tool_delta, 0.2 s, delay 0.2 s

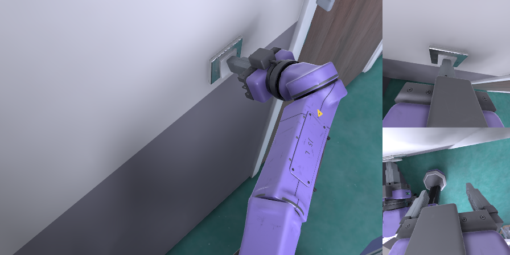R 256 600 553, 0 100 0, 73 0 69, 94. L 71 729 473, -55 58 60, 74 0 68, 0. Camera 1988, -2 91 42, 100 2 0

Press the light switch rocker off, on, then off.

R503501501500500500500 L474501453500501500545
